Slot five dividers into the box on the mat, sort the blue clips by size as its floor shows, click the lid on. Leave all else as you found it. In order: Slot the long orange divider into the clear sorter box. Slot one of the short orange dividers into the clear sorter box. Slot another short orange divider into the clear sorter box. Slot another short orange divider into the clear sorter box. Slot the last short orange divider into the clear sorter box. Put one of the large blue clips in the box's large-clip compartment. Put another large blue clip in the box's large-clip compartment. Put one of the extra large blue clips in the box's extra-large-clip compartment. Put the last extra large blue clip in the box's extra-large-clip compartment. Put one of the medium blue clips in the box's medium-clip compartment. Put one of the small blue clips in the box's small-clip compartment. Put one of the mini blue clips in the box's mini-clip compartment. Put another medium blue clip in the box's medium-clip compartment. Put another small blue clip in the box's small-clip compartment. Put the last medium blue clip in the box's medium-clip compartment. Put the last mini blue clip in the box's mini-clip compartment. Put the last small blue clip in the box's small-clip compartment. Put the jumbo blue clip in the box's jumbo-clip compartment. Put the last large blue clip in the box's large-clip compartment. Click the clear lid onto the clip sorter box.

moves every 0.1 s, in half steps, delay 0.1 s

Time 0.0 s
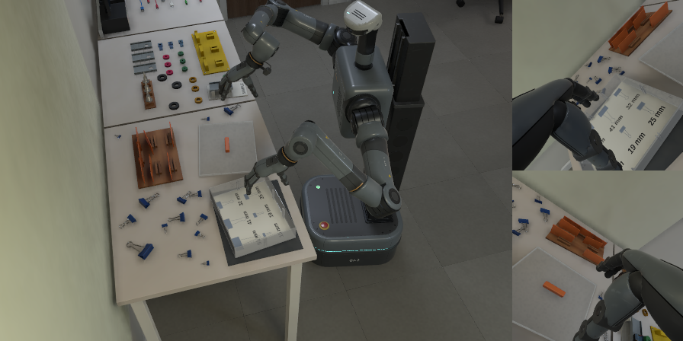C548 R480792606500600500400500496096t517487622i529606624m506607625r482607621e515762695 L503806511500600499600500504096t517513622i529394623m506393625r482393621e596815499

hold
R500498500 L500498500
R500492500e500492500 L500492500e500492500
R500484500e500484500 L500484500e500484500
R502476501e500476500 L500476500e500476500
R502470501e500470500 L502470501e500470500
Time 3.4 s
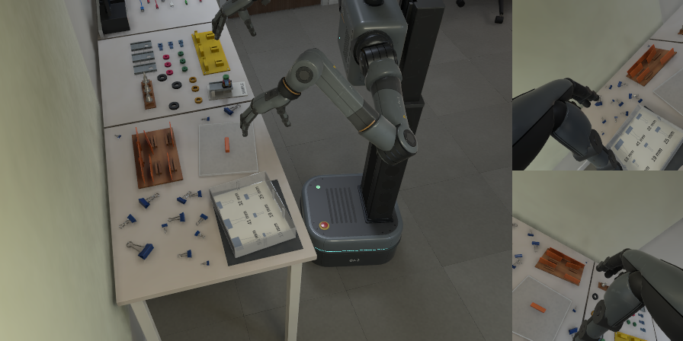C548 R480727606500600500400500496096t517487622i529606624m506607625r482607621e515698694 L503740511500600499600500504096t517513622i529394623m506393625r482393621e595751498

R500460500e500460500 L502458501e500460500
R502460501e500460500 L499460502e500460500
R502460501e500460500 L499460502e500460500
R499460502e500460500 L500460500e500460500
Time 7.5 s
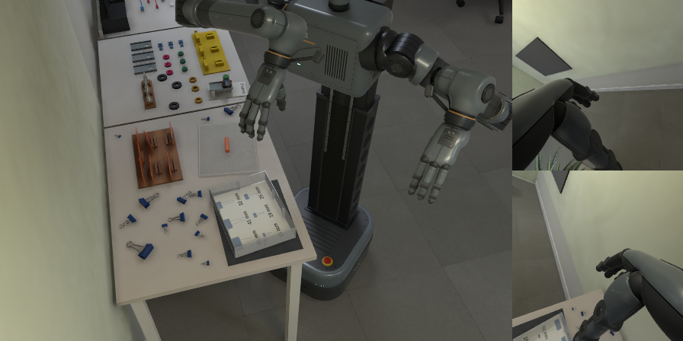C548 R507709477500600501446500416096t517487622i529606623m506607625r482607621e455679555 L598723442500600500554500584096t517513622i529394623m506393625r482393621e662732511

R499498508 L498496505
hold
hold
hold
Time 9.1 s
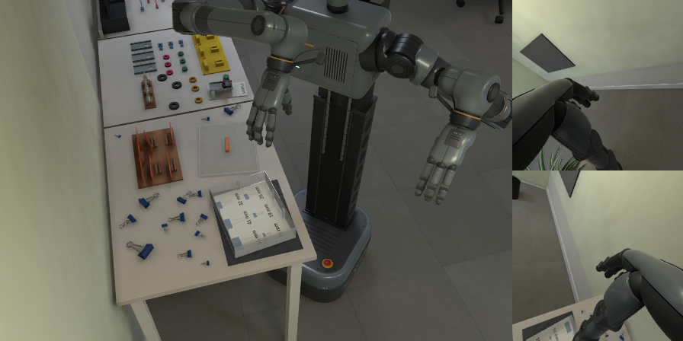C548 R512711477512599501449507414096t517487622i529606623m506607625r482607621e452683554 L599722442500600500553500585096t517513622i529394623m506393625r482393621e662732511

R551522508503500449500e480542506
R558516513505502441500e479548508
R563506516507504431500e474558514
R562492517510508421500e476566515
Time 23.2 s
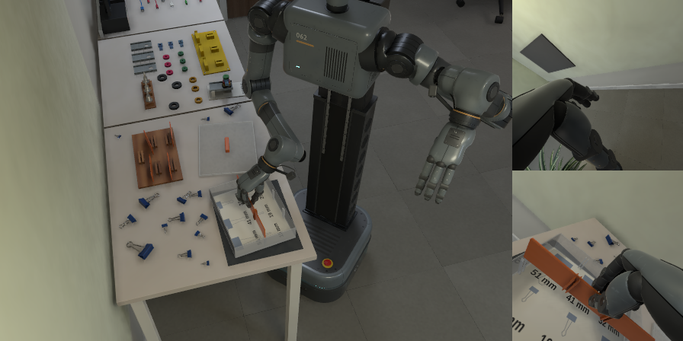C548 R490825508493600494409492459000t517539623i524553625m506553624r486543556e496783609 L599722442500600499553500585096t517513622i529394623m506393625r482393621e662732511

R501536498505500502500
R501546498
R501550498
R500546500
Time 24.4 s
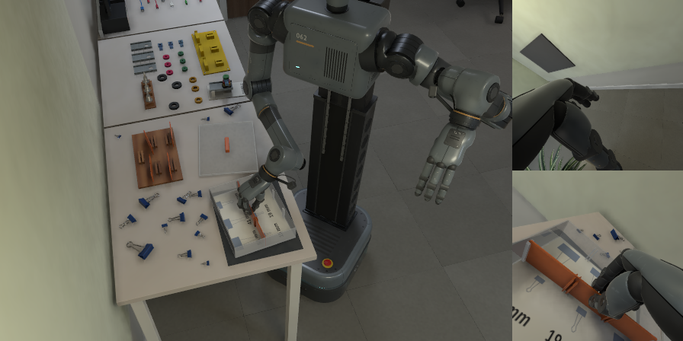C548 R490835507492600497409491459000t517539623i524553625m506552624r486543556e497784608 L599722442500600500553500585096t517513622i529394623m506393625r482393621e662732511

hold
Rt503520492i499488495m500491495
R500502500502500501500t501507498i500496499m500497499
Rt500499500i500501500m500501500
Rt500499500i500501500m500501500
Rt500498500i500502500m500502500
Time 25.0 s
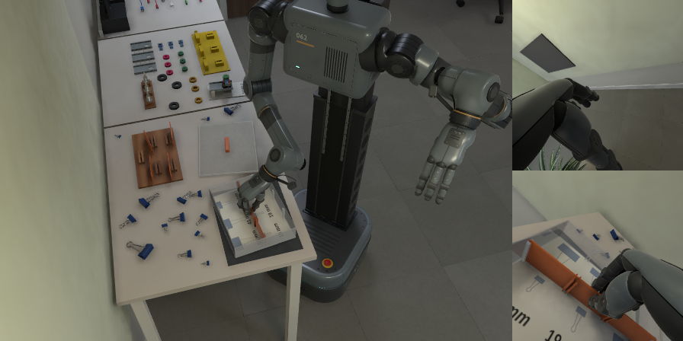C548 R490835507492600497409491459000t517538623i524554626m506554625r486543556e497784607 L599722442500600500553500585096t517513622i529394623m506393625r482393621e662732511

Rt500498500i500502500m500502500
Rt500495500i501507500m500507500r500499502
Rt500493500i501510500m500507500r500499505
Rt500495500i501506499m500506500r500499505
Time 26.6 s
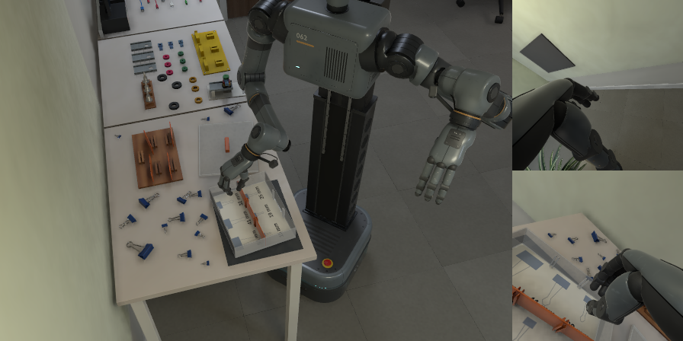C548 R474819519494600498408493461015t516531623i525563624m506562625r487541566e490781619 L599722442500600500553500585096t517513622i529394623m506393625r482393621e662732511

R398500575501506498500e472466571
R398500575501506498500e474464567
R398500575501504498500e476462562
R398500575501504498500e479460556
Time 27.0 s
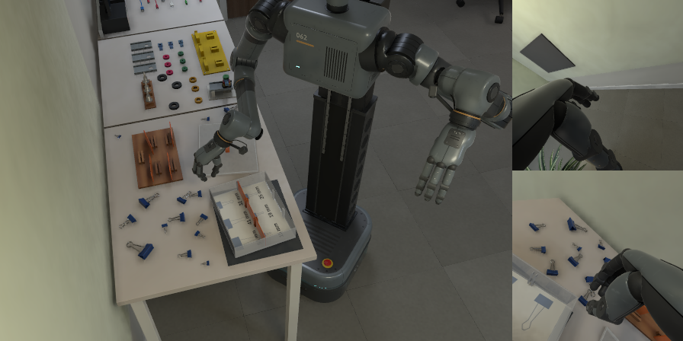C548 R449819537497600499406496465015t516531623i525563624m506562625r487541566e482771638 L599722442500600500553500585096t517513622i529394623m506393625r482393621e662732511

R398500575501506498500e480458550
R398500575501506498500e480460544
R405500569501506498500e482464536
R415500562501504498500
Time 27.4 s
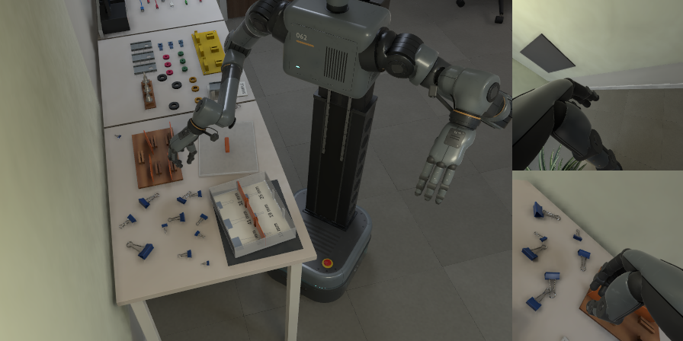C548 R429819551498600499405498468015t516531623i525563624m506562625r487541566e479764646 L599722442500600500553500585096t517513622i529394623m506393625r482393621e662732511

R435500547501504498500
R457498531
R480500515
hold
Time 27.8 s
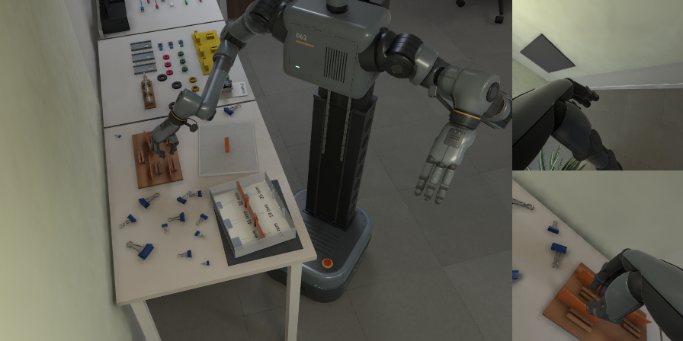C548 R414819561500600500405500470015t516531623i525563624m506562625r487541566e476759651 L599722442500600500553500585096t517513622i529394623m506393625r482393621e662732511

hold
hold
R502516501
R502532501
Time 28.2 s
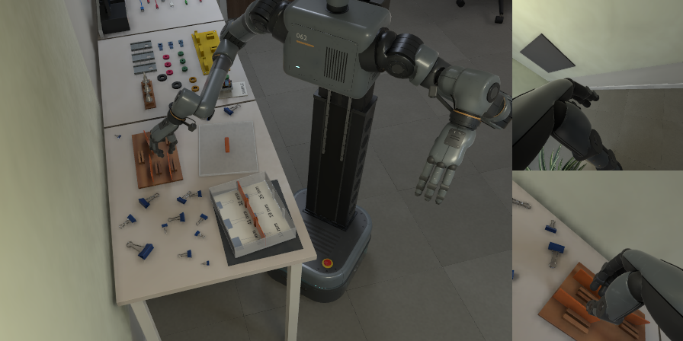C548 R414819561500600500405500470015t516531623i525563624m506562625r487541566e477759651 L599722442500600500553500585096t517513622i529394623m506393625r482393621e662732511

R502542501
R503542499
R503538499
R503532499
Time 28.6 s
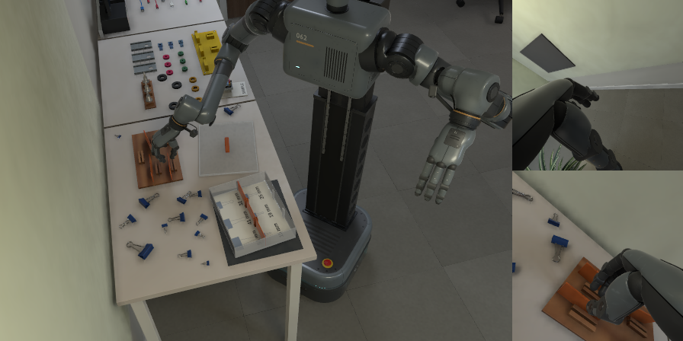C548 R415828561500600500404500470015t516531623i525563624m506562625r487541566e478762648 L599722442500600500553500585096t517513622i529394623m506393625r482393621e662732511

R502528501
R500522500e498502495
R500512500
hold
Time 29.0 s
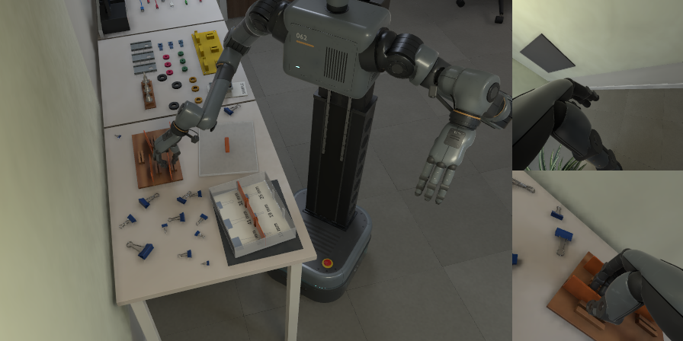C548 R415834561500600500404500470015t516531623i525563624m506562625r487541566e479763647 L599722442500600500553500585096t517513622i529394623m506393625r482393621e662732511

hold
hold
Rt500505500i500496500m500495500
hold
Ri500495500m500495500
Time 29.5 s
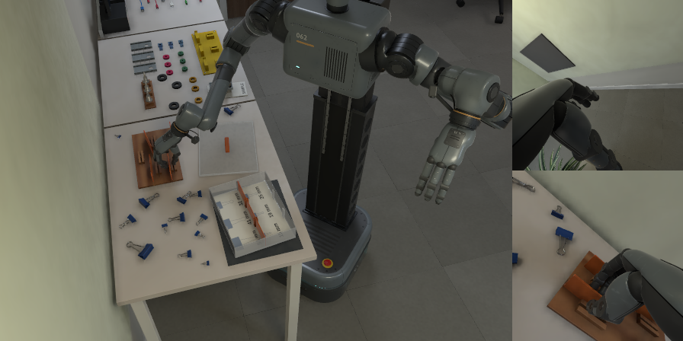C548 R415834561500600500404500470011t517533623i525561625m506560625r487541566e479763647 L599722442500600500553500585096t517513622i529394623m506393625r482393621e662732511

Rt500504500i500495500m500495500
Rt500504500i500495500m500495500
Rt500504500i500495500m500495500
Ri500495500m500496500
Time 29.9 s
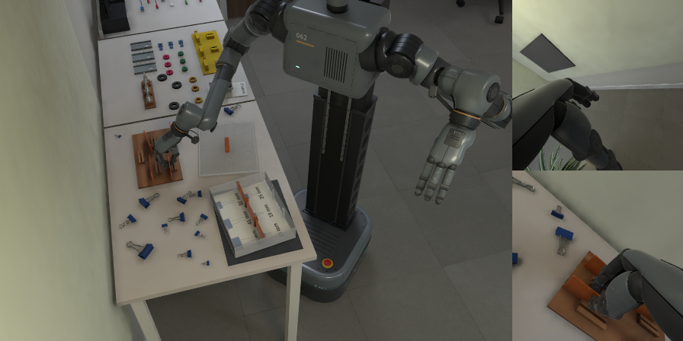C548 R415834561500600500404500470001t516537624i524555625m506554625r487541566e479763647 L599722442500600500553500585096t517513622i529394623m506393625r482393621e662732511

Rt501509496i500496498m500496497r500500499
R500502500t503520492i499491496m500491495r500500497
Rt504528487i499488494m500488492
R500492500t504526488r500500497
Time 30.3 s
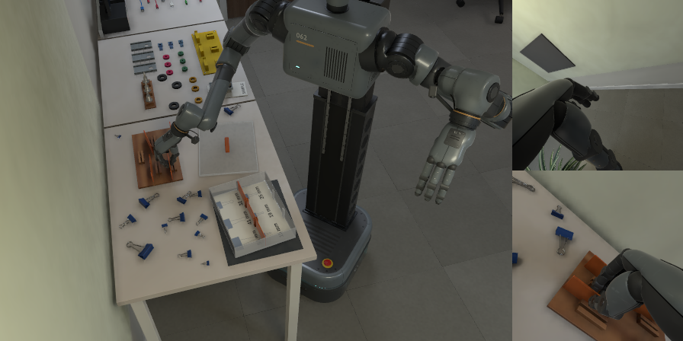C548 R415834561500600500404500470000t517539623i524554624m506553624r487541565e479763647 L599722442500600500553500585096t517513622i529394623m506393625r482393621e662732511

R500478500t504526488i499487494m500487493r500500497
R500462500
R500444500r500500497
R513440486500490500500
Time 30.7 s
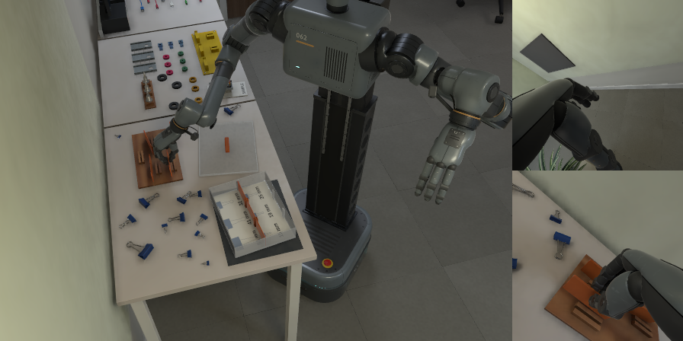C548 R415826561500600499405499470000t516540623i524554624m506553624r487541561e478761649 L599722442500600500553500585096t517513622i529394623m506393625r482393621e662732511

R534450463500474500500r500500497
R552466443500460500500e476480504
R565484429497450501500e470482498
R574496419497444501500r500501498
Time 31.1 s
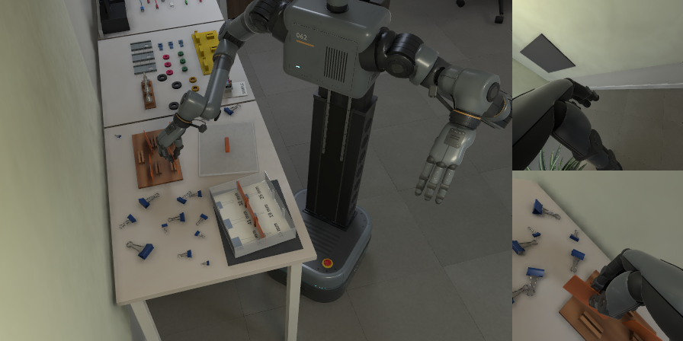C548 R425818550499600499416499446000t516540623i524554624m506553624r487541558e473757650 L599722442500600500553500585096t517513622i529394623m506393625r482393621e662732511

R577500418497442501500
R577500417496442500500
R577500417496440498500
R577500418496440498500
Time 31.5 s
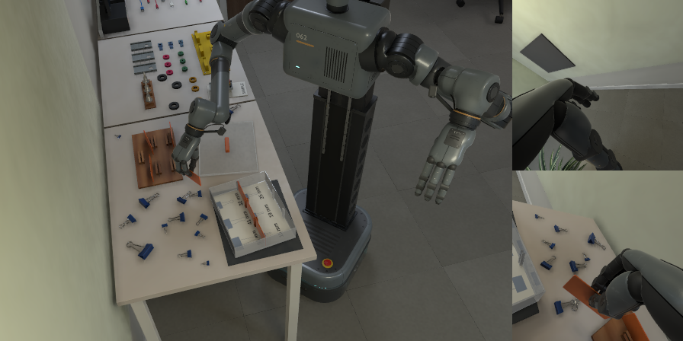C548 R442818533499600497447497415000t516540623i524554624m506553624r487542557e465757644 L599722442500600500553500585096t517513622i529394623m506393625r482393621e662732511

R577500418496442498500
R577500417496442498500
R576500416496440498500
R576500416495440496500
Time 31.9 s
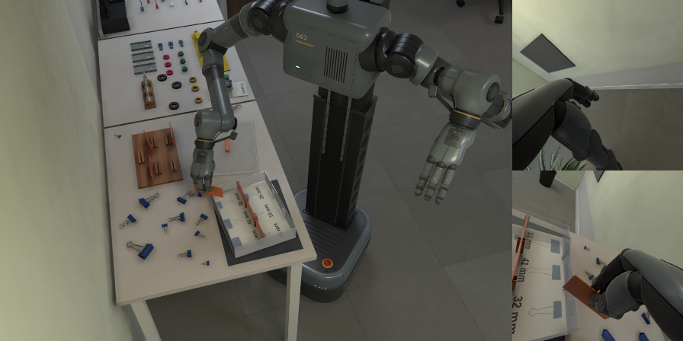C548 R457818518501600495483495402000t516540623i524554624m506553624r487542557e458756634 L599722442500600499553500585096t517513622i529394623m506393625r482393621e662732511

R577498417495442496500
R573498421497444497500
R566498427497448497500
R554498439497458497500
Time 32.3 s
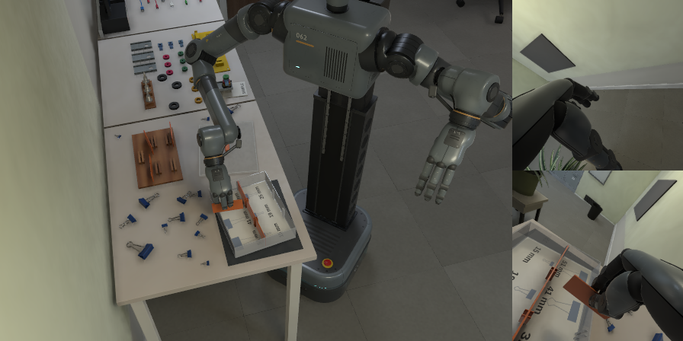C548 R475819499506600495529493405000t516540623i524554624m506553624r487542557e447754610 L599722442500600499553500585096t517513622i529394623m506393625r482393621e662732511

R540498456498470499500
R521500477498484499500
R510500492
hold
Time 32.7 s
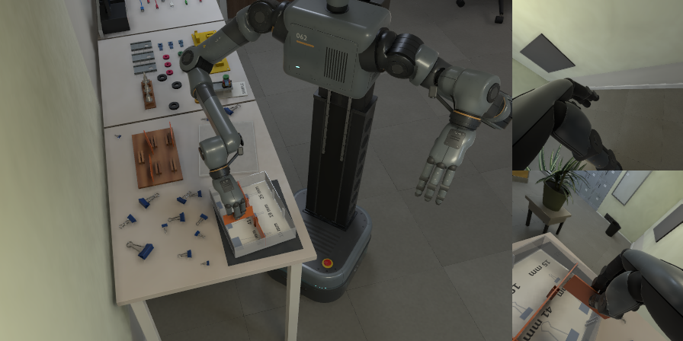C548 R481819493507600495543492410000t516540623i524554624m506553624r487542557e446753602 L599722442500600500553500585096t517513622i529394623m506393625r482393621e662732511

R500498500500500500500
hold
R502504501502500501500
R505510502504502502500
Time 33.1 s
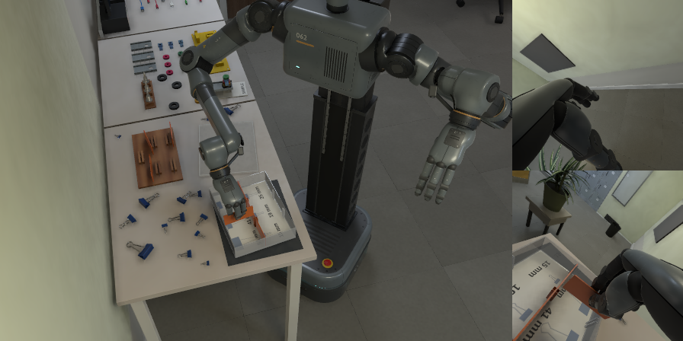C548 R481819493507600495543493410000t516540623i524554624m506553624r487542557e446753601 L599722442500600500553500585096t517513622i529394623m506393625r482393621e662732511

R508512501505502502500
R506512501
R500510500
R497512501
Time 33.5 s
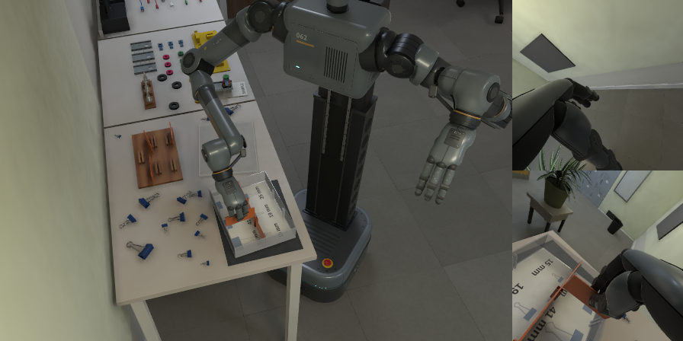C548 R482821493506600497542495409000t516540623i524554624m506553624r487542557e447754600 L599722442500600500553500585096t517513622i529394623m506393625r482393621e662732511

R498514499499500502500
R502518501498500505500
R504514502497500507500
R504508502
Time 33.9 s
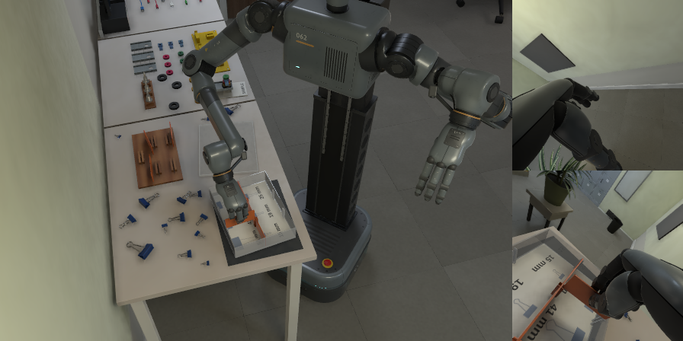C548 R482824493502600496542495409000t516540623i524554624m506553624r487542557e448756600 L599722442500600500553500585096t517513622i529394623m506393625r482393621e662732511

hold
hold
R499518502
R499534502499500497500
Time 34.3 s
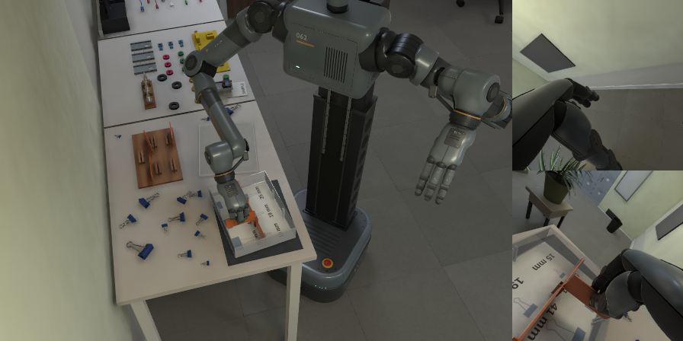C548 R482826493502600496542495409000t516540623i524554624m506553624r487542557e449757600 L599722442500600500553500585096t517513622i529394623m506393625r482393621e662732511

R499546502
R501548503
R500544500
R500534500
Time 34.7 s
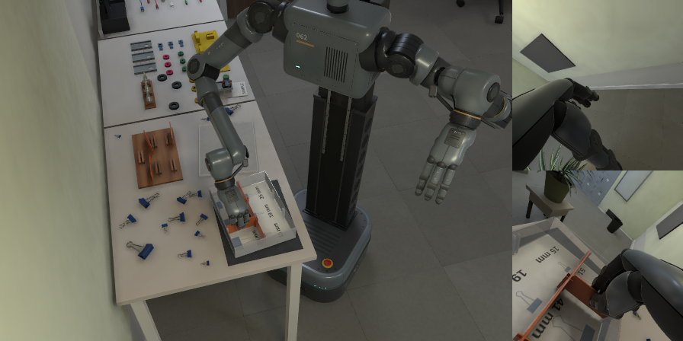C548 R482834493503600495542494409000t516540623i524554624m506553624r487542557e452760599 L599722442500600500553500585096t517513622i529394623m506393625r482393621e662732511

R500518500
R499514502
R499508502
R499500502
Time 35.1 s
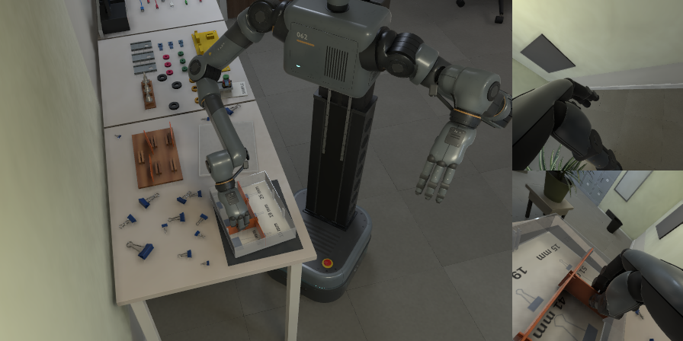C548 R482835493503600495542494410000t516540623i524554624m506553624r487542557e452760599 L600722442500600499553500585096t517513622i529394623m506393625r482393621e662732511

R499500502
hold
hold
Rt502513495i499493497m500493496r500501500
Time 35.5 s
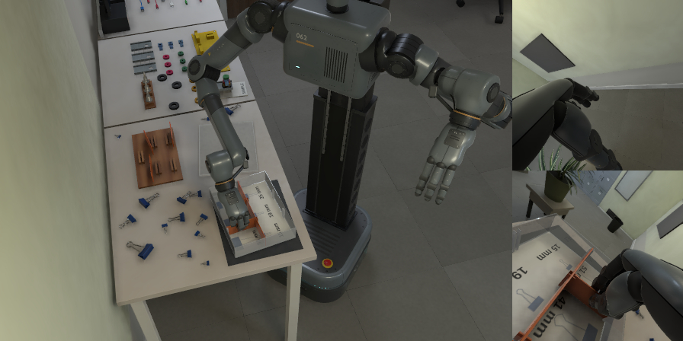C548 R482834493503600495542494409000t516540623i524554624m506553624r487542557e452760599 L600722442500600500553500585096t517513622i529394623m506393625r482393621e662732511

Rt500499500i500499500m500499500r500500501
Ri500501500m500501500r500499500
Rt500499500i500502500m500502500r500499500
Rt500499500i500502500m500502500
Rt500498500i500503500m500503500
Rt500493500i501506500m500508500r500500504
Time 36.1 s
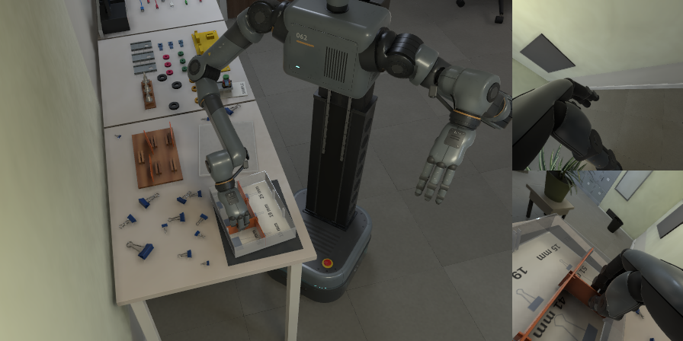C548 R482835493503600495542495409002t516537623i524556624m506555624r487541557e452760599 L599722442500600500553500585096t517513622i529394623m506393625r482393621e662732511

Rm500507500r500499505
Rt500496500r500498506
Rr500500506
R500490500r500500505
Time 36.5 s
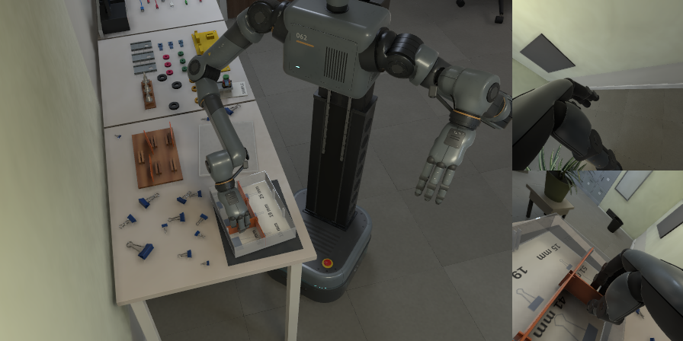C548 R482835493503600495542495409014t516531623i525562624m506562625r487540562e452760599 L599722442500600500553500585096t517513622i529394623m506393625r482393621e662732511

R500474500
R500458500
R500444500
R483442512500508500500
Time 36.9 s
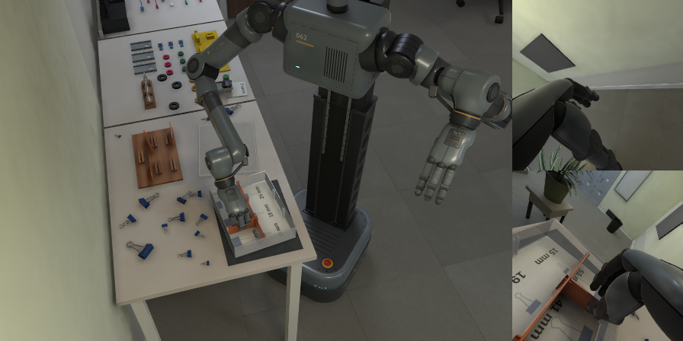C548 R482828493503600495542494409015t516531623i525562624m506563625r487540566e449757601 L599722442500600500553500585096t517513622i529394623m506393625r482393621e662732511

R456450533502524501500
R432468557502540501500
R415486571502552501500
R405498580502556501500e517490593
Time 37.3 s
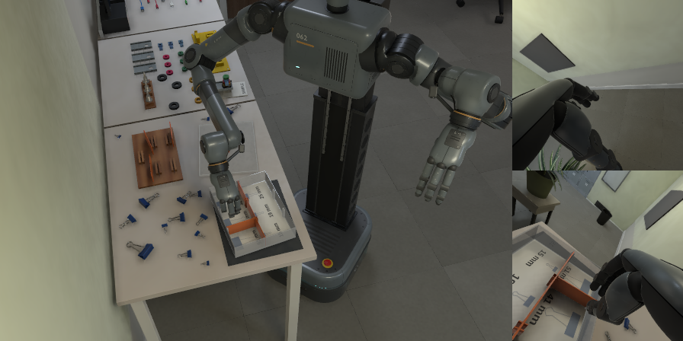C548 R471819502502600495522495403015t516531623i525562624m506563625r487540566e449755616 L599722442500600500553500585096t517513622i529394623m506393625r482393621e662732511

R402502581502558501500
R401504578503558499500
R403504579503558499500
R400502580502560501500
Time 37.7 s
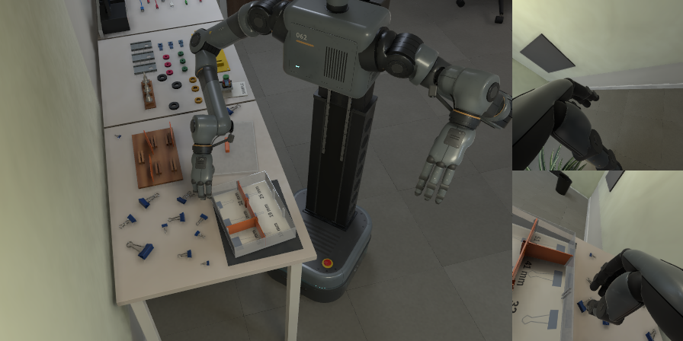C548 R450819518501600496479497402015t516531623i525562624m506563625r487540566e454752634 L599722442500600500553500585096t517513622i529394623m506393625r482393621e662732511

R399502582504560502500
R401502583504560502500
R402504581502558501500e528500535
R402504581503558499500
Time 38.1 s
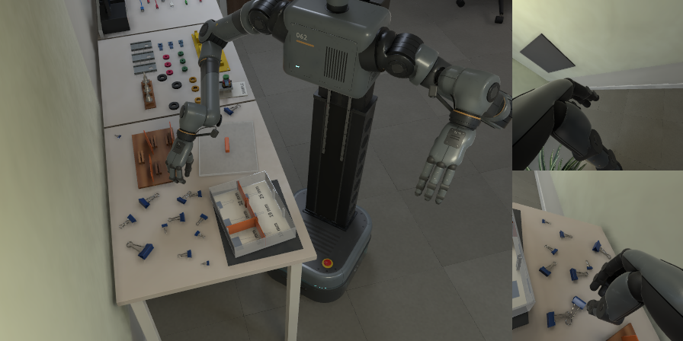C548 R429818535499600498439498421015t516531623i525562624m506563625r487540566e461752644 L599722442500600500553500585096t517513622i529394623m506393625r482393621e662732511

R399502582503560499500
R405502578503558499500
R412504574503554499500
R426504561502544501500e503508497
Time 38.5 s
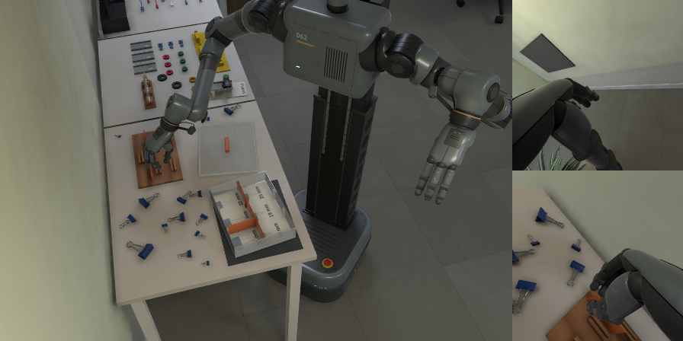C548 R408819552500600499412500453015t516531623i525562624m506563625r487540566e465754646 L599722442500600500553500585096t517513622i529394623m506393625r482393621e662732511

R448502542502532501500
R470500524502518501500
R489500510
R498502504
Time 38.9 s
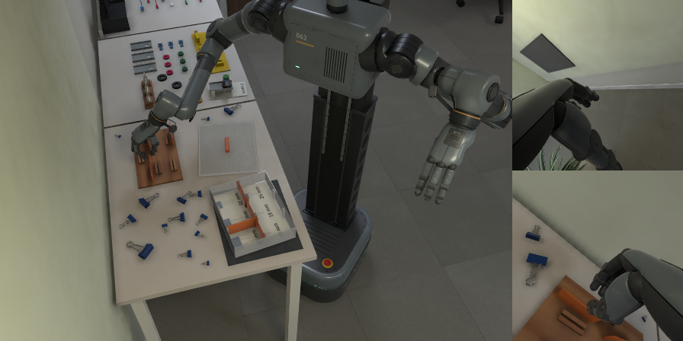C548 R398819560500600500404500472015t516531623i525562624m506563625r487540566e465754646 L599722442500600500553500585096t517513622i529394623m506393625r482393621e662732511

hold
hold
R501518498
R501534498
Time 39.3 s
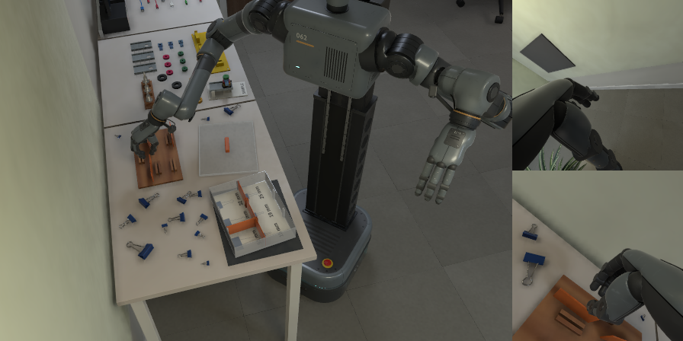C548 R398820560500600500404500471015t516531623i525562624m506563625r487540566e465755645 L599722442500600500553500585096t517513622i529394623m506393625r482393621e662732511

R502542501
R502542501
R500538500
R500530500
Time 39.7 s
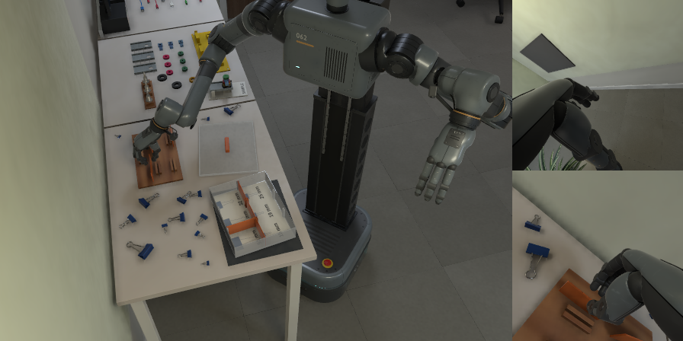C548 R398828560500600500404500471015t516531623i525562624m506563625r487540566e466758643 L599722442500600500553500585096t517513622i529394623m506393625r482393621e662732511

R500526500
R502524501
R500514500
R500504500
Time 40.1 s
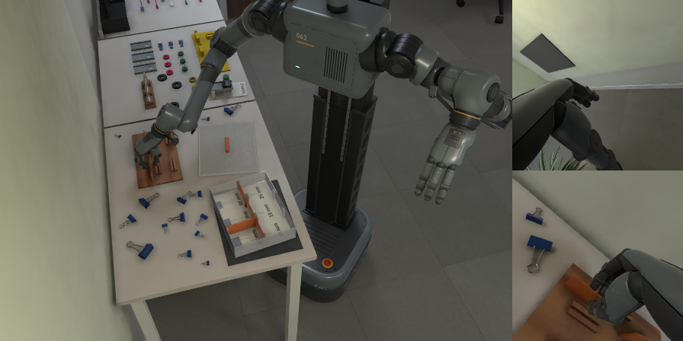C548 R398834560500600500404500471015t516531623i525562624m506563625r487540566e468761641 L599722442500600500553500585096t517513622i529394623m506393625r482393621e662732511

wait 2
Rt501501501i500498500m500497500
Rt501503501i500496500m500495500
Rt500504500m500495500
Rt500505500i500495500m500495500
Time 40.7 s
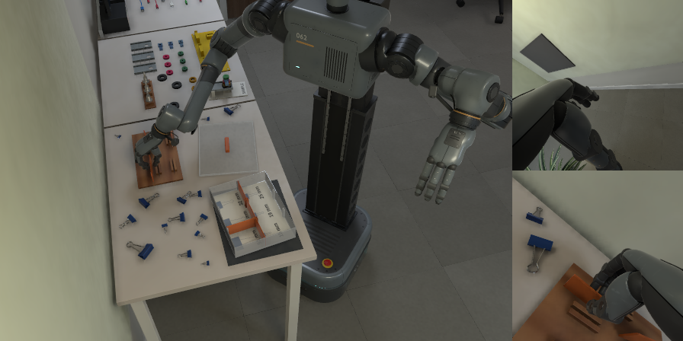C548 R398834560500600500404500471010t517533624i525560625m506559625r487540566e468761641 L599722442500600500553500585096t517513622i529394623m506393625r482393621e662732511

Rt500505500i500495500m500495500
Rt500504500i500495500m500495500
Rt500505500i500495500m500495500
Rt500505498i500498499m500498499
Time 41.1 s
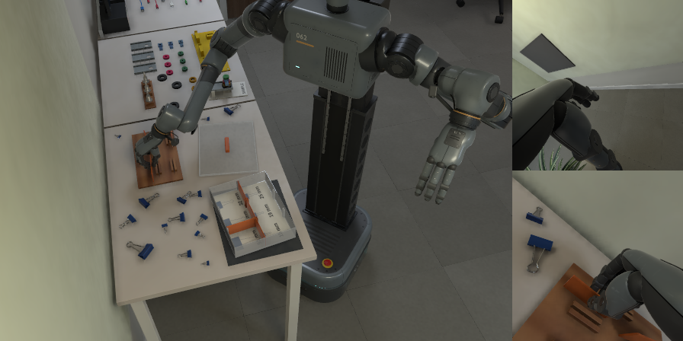C548 R398834560500600500404500471001t517537624i524555625m506554625r487540566e468761641 L599722442500600500553500585096t517513622i529394623m506393625r482393621e662732511

Rt502516494i499494497m500494496r500500498
Rt503525488i499489494m500490493r500500497
R500498500t504527488i499486494m500487493
R500486500r500500497
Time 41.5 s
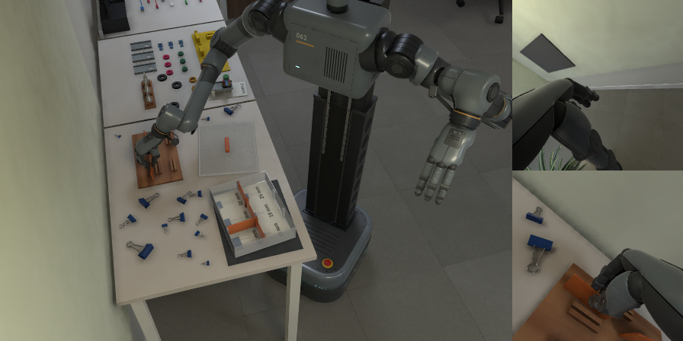C548 R398834560500600500404500471000t517540623i524555624m506553624r487540564e468761641 L599722442500600500553500585096t517513622i529394623m506393625r482393621e662732511

R500470500r500500497e491484511
R501452498e486476516
R505442498500496500500r500500497
R527444484500482500500
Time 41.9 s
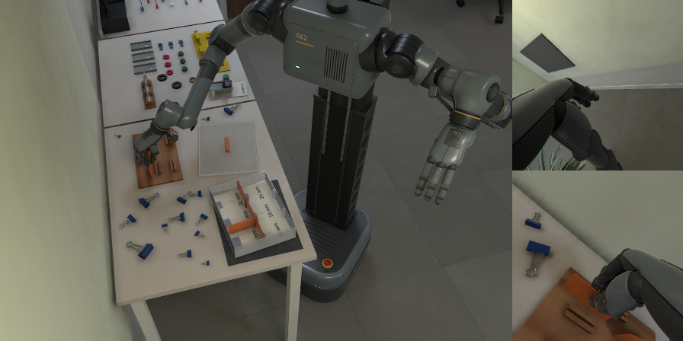C548 R398828560500600500404500471000t517540623i524555624m506553624r487540561e466758643 L599722442500600500553500585096t517513622i529394623m506393625r482393621e662732511

R552456467500466500500
R572474453497452501500r500501498
R581490447497446501500
R587498445497442501500e484474506
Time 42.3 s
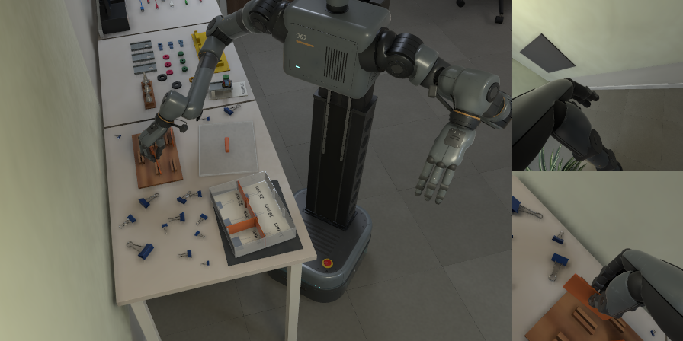C548 R411818552499600499416498446000t517540623i524555624m506553624r487541559e464751649 L599722442500600500553500585096t517513622i529394623m506393625r482393621e662732511

R587502445498442499500r500501499e476472500
R587502445496442498500e471474491
R587500443496440498500
R587500443496440498500
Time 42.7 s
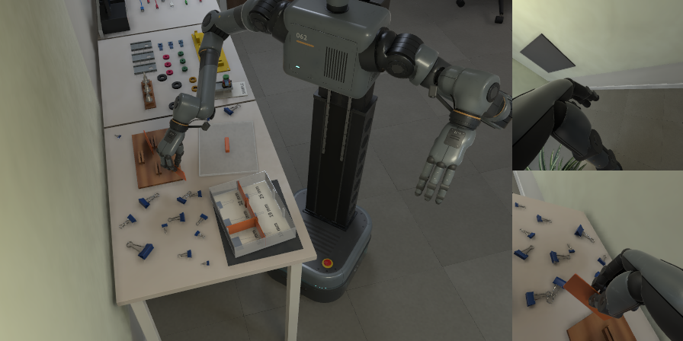C548 R427818542499600497442497419000t517540623i524555624m506553624r487542557e460747648 L599722442500600500553500585096t517513622i529394623m506393625r482393621e662732511

R587498443496442498500
R587500443496442498500
R587500443497440497500
R586500442497440497500
